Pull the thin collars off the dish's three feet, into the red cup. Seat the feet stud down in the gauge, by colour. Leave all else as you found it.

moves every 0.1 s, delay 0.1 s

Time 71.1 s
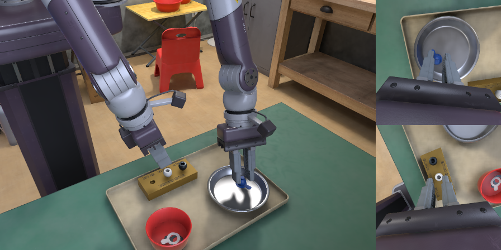C536 R486614370531594514537501407017e431502376 L530624366509594466403500474010e501509406

hold
R500496500501502500500 L498493501497501501500
R502490498504507502500 L497482500491504503500
R505484496507513505500 L492473501484506506500
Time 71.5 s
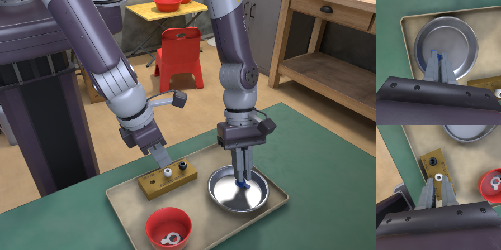C536 R486613369531594514535502407017e431502375 L530623366507593463403498475008e501509407

R507480495509517506500 L484469502479507508500
R508478494510519507500 L477470503476509509500
R508476494510520507500 L472471503475510510500
R509476493511521507500 L469472503474510510500
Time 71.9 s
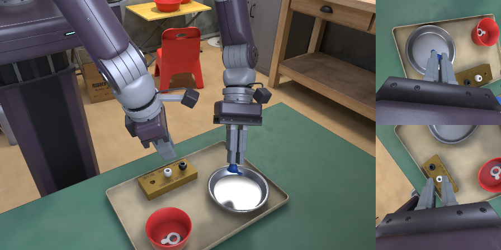C536 R490605367527594519511517402017e433497373 L523611367493578438402482489008e503503417

R509476493511521507500 L468472503474509510500
R509476493511520508500 L468472503474509510500
R509476493511520508500 L468472503474510510500
R509477494511520507500 L469473504475510510500
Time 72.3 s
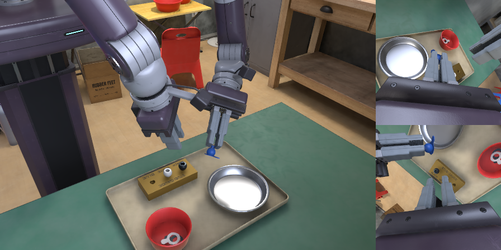C536 R494595364524593527479532408017e433495370 L510600369474550417406469510008e507505425

R508478495510518506500e500502496 L471475504476509510500e515521504
R507481495508516505500 L474478503478508509500
R505485496507513504500 L479482503482507507500
R503489497505508503500 L485487502488505504500
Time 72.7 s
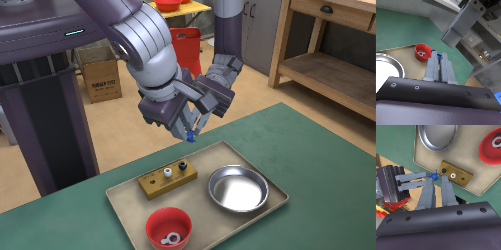C536 R497586362524591533454541421017e432494368 L500590370460518410412464532008e511513428

L491493501494502502500
R499498500500501500500
R499499501 L498499501
hold
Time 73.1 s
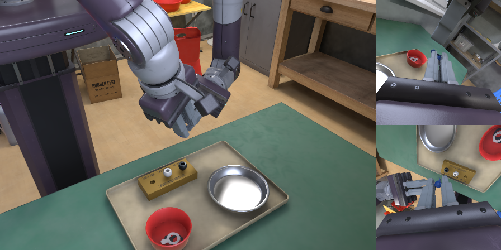C536 R498585361524591535449542425017e432494367 L497588370457510410414464538008e511516428

hold
R500504500500500500493
R501509501
R502511502
